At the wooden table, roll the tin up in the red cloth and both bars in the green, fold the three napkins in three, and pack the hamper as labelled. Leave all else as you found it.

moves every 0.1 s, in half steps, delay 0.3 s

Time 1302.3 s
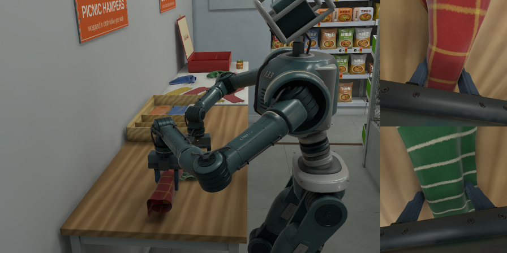C519 R500675620500600500400500499080e536606685 L476661548500600500599500488049e512614483

R500502500
R500504500
hold
R500502500
R500504500
hold
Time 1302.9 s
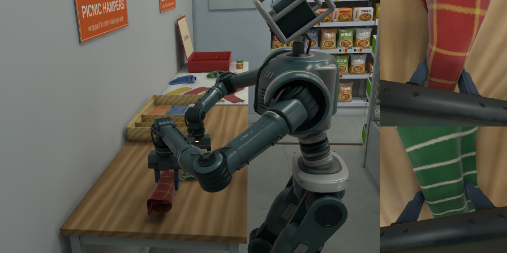C519 R500675620500600500400500499080e537606685 L476661548500600500599500488049e512614483

hold
R500502500500498500496
hold
R503502500500500500496
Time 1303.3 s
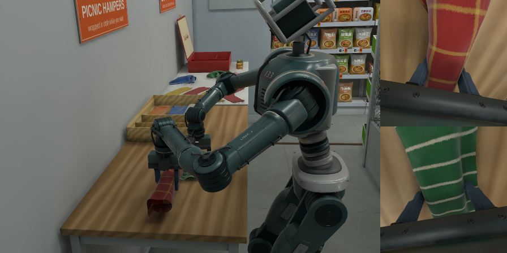C519 R500675620500600500400500499080e537607685 L476661548500600500599500488049e512614483

hold
R501502502499500498496
R500502500
R500502500500500500496
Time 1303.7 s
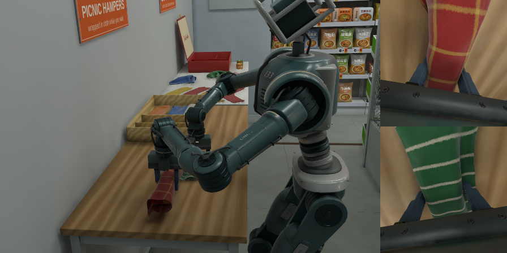C519 R500675620499600500400499498072e537607685 L476661548500600500599500488049e512614483

hold
R503502500502500499496
hold
R500502500499500498496
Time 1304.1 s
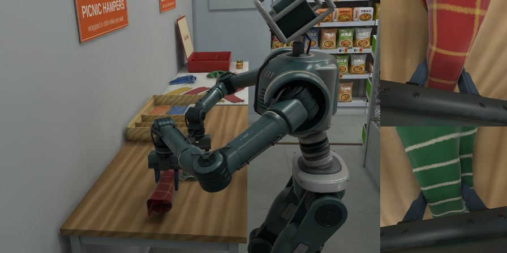C519 R500675620499600500400499498064e537607686 L476661548500600500599500488049e512614483

R500502500499500498500
R500502500499500498496
hold
R500502500502500499496
